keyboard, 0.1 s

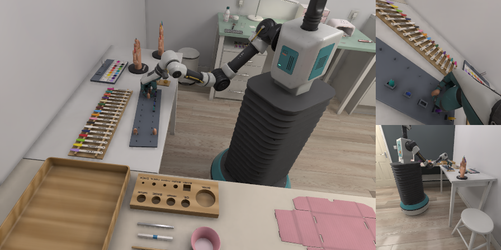R -144 709 1010, 0 100 0, -100 0 -3, 2, tips 15 36 124, 16 60 125, 7 45 63, -10 43 56, -22 42 51. Base. Camera 1516, 6 66 75, 100 -8 0

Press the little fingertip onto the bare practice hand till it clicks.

> f1 x2 thumb -1 -6 2 index -1 4 2
